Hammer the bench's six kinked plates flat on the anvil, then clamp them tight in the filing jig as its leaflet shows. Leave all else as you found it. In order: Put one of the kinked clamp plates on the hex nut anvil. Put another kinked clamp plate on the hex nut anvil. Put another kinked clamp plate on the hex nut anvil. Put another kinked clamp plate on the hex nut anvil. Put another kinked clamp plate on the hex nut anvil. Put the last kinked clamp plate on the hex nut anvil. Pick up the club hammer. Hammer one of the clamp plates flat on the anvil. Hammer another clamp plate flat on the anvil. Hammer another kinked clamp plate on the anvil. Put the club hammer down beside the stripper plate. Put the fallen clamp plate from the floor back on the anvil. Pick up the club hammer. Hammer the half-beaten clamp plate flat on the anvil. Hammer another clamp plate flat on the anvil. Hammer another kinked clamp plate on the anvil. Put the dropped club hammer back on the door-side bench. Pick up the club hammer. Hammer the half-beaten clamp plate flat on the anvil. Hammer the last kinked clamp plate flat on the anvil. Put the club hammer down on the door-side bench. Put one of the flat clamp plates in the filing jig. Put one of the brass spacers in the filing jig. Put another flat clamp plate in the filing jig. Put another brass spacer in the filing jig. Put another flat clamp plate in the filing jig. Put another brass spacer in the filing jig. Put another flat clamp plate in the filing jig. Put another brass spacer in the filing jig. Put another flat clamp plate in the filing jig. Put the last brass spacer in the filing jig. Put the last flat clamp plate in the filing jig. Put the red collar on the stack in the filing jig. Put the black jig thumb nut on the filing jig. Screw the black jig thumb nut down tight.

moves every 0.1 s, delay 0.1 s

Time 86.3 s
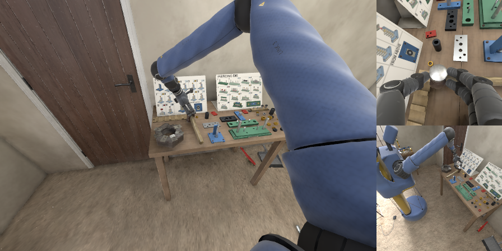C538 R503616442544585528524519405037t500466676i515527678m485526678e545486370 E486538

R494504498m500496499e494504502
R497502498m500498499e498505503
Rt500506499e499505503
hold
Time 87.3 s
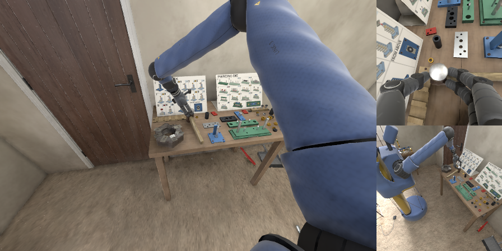C538 R502616442544585528524519405037t500467677i515528678m485526677e544486369 E486538

hold
R499496498
hold
hold
hold
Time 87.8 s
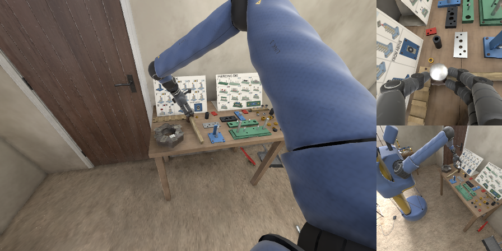C538 R502615442544585528524519405037t500467676i515528679m485525677e544486369 E486538

Ri500493498m500499500
R500500499t500502499i500496499
Rt500499500i500501500m500501500
Rt500498500i500502500m500502500
Rt500497500i500503500m500504500
Rt500496500i500504500m500505500
R499499499t500492500i500511500m500511501
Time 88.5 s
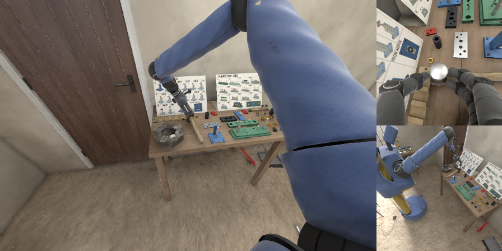C538 R502616442544585528524519405045t500463677i515532679m485529677e544486369 E486538

Rt500489500i500514500m500515501
Rt500493500m500513501
Rt500496500i500506499
Rm500504500
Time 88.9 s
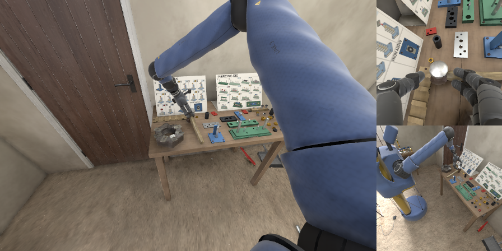C538 R502616442544585528524519405066t500454676i515544678m485543678e544486369 E486538

hold
hold
hold
hold
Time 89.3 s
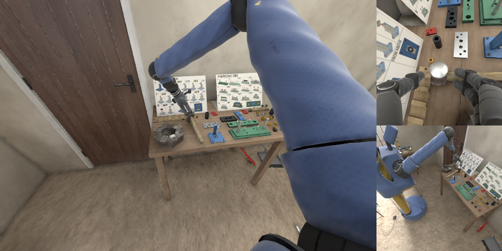C538 R502616442544585528524519405068t500454677i515544678m485544678e544486369 E486538

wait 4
R500490499
R501478499
R499467500500498500500
R495463501501496499500
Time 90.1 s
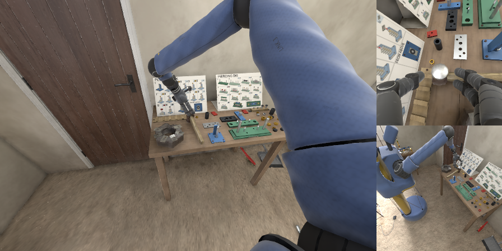C538 R502609442543586528525519405068t500454677i515544678m485544678e546482367 E486538

R491470503502490496500
R489485504504481493500e490486490
R489494505507476492500
R490498504508475493500
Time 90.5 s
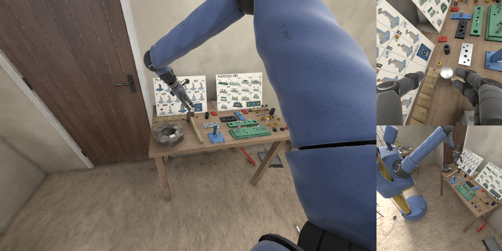C538 R499601445542580543548521415068t500454677i515544678m485544678e543475362 E486538

R492498504508476494500
R493499503508476495500e520502503
R493499503509477496500e530509508
R494500503509478497500e540517512
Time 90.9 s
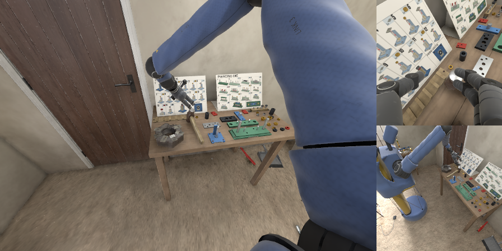C538 R495600448527570566577525442068t500454677i515545678m485544678e550474362 E486538

R494500503509478498500e548524515
R494500503508479498500e556531517
R495499503509479499500e562538517
R495500503509479500500e568545515
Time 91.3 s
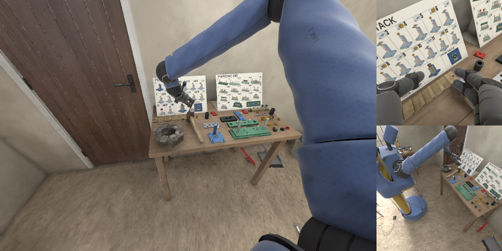C538 R492600449510563577590527467068t500454677i515545678m485544678e571484368 E486538

R495500503509480501500e568543509
R496499504508480501500e564533500
R495499504508480502500e561526494
R495499503508480503500e562527491
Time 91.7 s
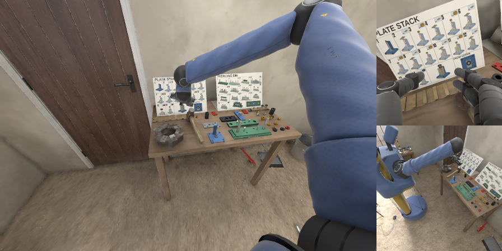C538 R489600451487554583596529496068t500454677i515545678m485545678e594496368 E486538

R495500503508480504500e567539490
R495499504507480504500e572554489
R496499505507480505500e569562488
R496499505507481505500e556554487
